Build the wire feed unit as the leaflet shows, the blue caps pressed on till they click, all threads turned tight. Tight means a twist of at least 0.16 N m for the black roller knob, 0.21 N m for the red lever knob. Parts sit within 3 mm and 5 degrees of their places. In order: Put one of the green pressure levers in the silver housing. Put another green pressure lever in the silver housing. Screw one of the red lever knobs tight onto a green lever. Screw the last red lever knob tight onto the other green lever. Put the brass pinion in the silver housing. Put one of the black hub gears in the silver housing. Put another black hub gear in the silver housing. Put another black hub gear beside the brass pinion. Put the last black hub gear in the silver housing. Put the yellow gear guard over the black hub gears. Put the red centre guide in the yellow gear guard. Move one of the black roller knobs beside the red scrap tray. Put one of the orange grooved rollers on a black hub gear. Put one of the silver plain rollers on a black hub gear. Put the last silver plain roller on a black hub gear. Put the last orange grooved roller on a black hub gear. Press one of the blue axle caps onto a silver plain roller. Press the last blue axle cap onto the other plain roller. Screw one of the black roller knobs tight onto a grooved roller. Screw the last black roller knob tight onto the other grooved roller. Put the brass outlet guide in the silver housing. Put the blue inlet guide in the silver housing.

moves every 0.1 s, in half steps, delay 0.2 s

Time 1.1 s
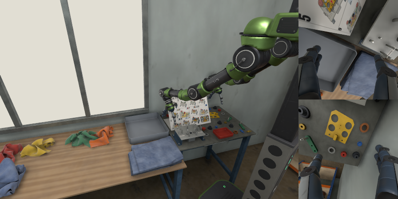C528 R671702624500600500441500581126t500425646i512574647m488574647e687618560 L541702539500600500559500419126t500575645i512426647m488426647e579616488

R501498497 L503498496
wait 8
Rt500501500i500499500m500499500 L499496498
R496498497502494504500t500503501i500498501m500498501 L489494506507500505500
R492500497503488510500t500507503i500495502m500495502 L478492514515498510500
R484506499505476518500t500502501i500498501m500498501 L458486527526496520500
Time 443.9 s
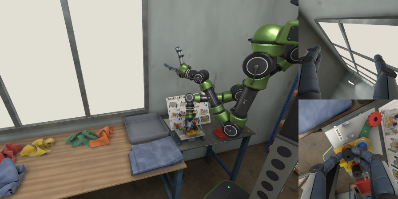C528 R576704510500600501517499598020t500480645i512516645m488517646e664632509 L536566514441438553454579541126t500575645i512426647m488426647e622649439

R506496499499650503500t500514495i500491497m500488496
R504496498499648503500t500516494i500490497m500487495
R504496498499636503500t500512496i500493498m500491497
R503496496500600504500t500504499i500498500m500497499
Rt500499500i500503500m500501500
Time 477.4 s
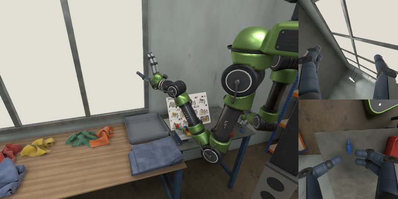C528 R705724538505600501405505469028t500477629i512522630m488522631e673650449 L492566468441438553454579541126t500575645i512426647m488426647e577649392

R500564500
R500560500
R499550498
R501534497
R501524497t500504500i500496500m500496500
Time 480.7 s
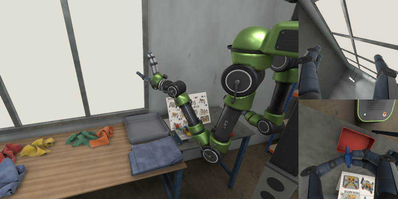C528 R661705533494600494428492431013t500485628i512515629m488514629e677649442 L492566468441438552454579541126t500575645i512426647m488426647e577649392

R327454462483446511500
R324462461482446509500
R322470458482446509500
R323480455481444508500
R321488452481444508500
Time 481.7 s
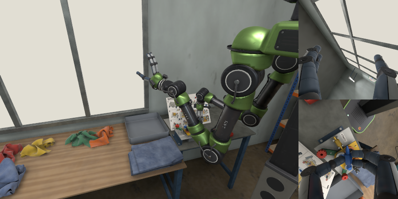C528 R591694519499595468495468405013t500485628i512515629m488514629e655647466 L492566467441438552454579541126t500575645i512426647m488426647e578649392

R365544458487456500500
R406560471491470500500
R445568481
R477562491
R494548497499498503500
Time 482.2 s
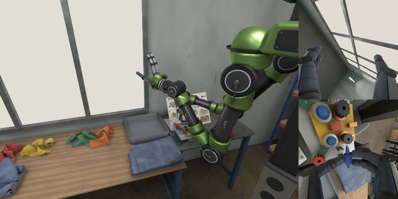C528 R564702511511591460522458412013t500485628i512515629m488514629e635639474 L492566467441438552454579541126t500575645i512426647m488426647e578649392

R500528500
R502514499
hold
hold
hold
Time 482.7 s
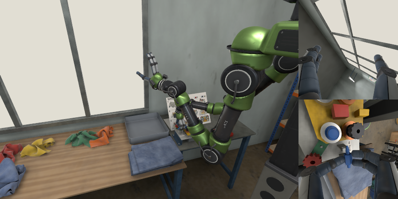C528 R562709511511591460524458413013t500485628i512515629m488514629e634638474 L492566467441438552454579541126t500575645i512426647m488426647e578649392

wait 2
R504500500500498500500
R505500502500492500500
R505502502500490500500
hold
R503504501
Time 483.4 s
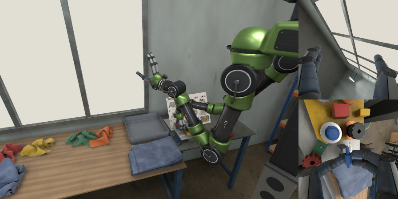C528 R562710511512591460526458413013t500485628i512515629m488514629e634638474 L492566467441438552454579541126t500575645i512426647m488426647e578649392

R502506499
R502510499
R502510499
R504512498
R504512498
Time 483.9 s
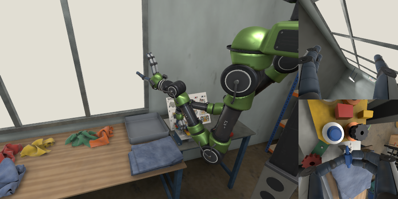C528 R562711511513591460528458414013t500485628i512515629m488514629e633638475 L492566467441438552454579541126t500575645i512426647m488426647e578649392

R502512499
R502512499
R502498499
hold
hold
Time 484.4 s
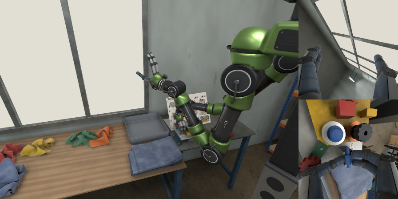C528 R562713511513591460528458414013t500485628i512515629m488514629e633637475 L492566467441438552454579541126t500575645i512426647m488426647e578649392

hold
hold
hold
hold
R503500501t500504498i500497499m500497499
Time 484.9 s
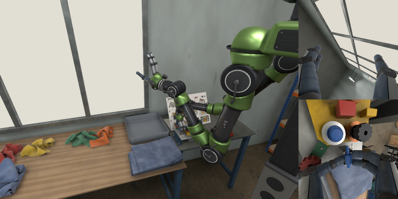C528 R562713511513591460528458414013t500485628i512515629m488514629e633638475 L492566467441438553454579541126t500575645i512426647m488426647e578649392

R503500501500502500500t500501500i500499500m500499500
Rt500499500i500501500m500501500
R503498501500500500500t500498500i500502500m500502500
Rt500496500i500504500m500504500
R502500499500500500500t500496500
R502500499
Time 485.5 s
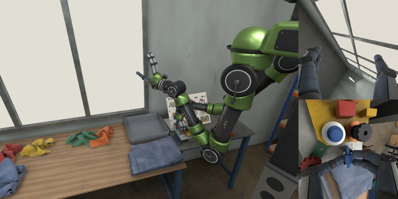C528 R562713511513591460528458413016t500483629i512517629m488516630e633638475 L492566467441438552454579541126t500575645i512426647m488426647e578649392

R502498499t500497500
R504488498t500497500
R504478495t500497500
R505472488504498503500m500501500
R508474480506498503500t500499501
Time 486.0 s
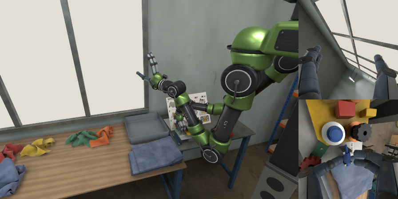C528 R562712511513591460528458413023t500479628i512519629m488519630e634638474 L492566467441438552454579541126t500575645i512426647m488426647e578649392

R509478475509500504500i500501501m500502500
R510482472511500503500
R511488474511500503500
R509490479508500503500
R507494487505500502500i500501500
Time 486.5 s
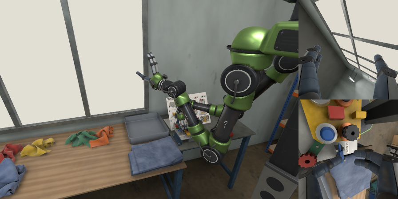C528 R563708507511593465529464411026t500478629i512520630m488521630e639641469 L492566467441438552454579541126t500575645i512426647m488426647e578649392

hold
hold
hold
hold
hold
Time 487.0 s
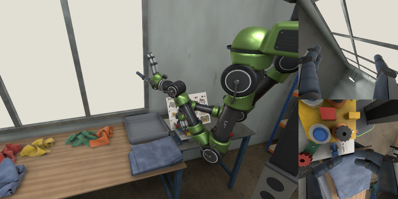C528 R564707505510594468529467410026t500478629i512521630m488521630e641642468 L492566467441438552454579541126t500575645i512426647m488426647e578649392

hold
R501500502493500499500
R500500504487500496500
R500500504481500494500
R500500504480500492500
R500504504484500495500
R501506502
R503506501
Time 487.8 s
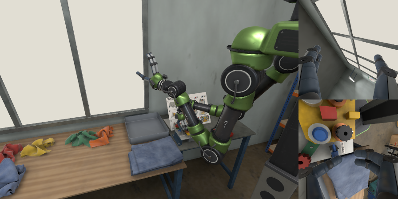C528 R564707505513590459528457414026t500478629i512521630m488521630e636640472 L492566467441438553454579541126t500575645i512426647m488426647e578649392

R503504501
hold
R501500502
R501500502m500500501
R502500504t500499501
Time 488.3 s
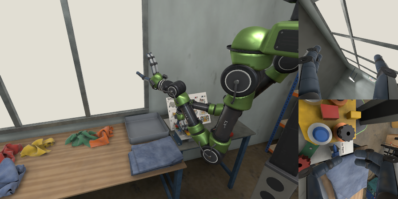C528 R564708506514589457528454415026t500478629i512521630m488521630e636639473 L492566467441438552454579541126t500575645i512426647m488426647e578649392

R501498502
R501494502
R502494499
R502494499
R502498499
